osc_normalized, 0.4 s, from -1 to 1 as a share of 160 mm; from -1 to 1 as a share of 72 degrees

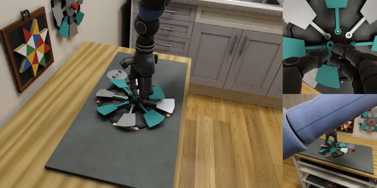R 507 -593 74, 0 0 -100, 5 -100 0, 3, tips 0 -13 176, 15 14 178, -15 11 178. Base. Camera 804 35 609, -34 -71 -61, -92 38 7

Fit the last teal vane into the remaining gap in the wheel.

[-0.237, -0.168, -0.060, 0.001, 0.000, 0.033, 1.00, 0.000, 0.000, 0.000, 0.000, 0.000, 0.000, 0.000, 0.000, 0.000, 0.000, 0.000, 0.000]
